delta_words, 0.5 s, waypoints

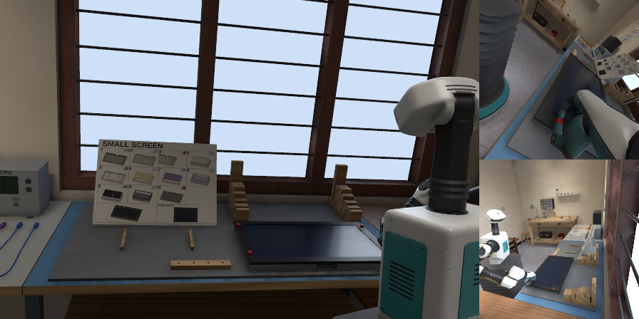R 519 559 1187, -4 100 0, -98 -4 -17, 3, tips 18 34 107, 19 58 108, 7 45 63, -10 43 56, -22 42 51. Base. Camera 1433, 2 25 97, 100 -8 0

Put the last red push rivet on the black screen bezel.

R down 9 tipaway 0 close 3t501507497i501491495m500499500r500500500l500500500 B500500500
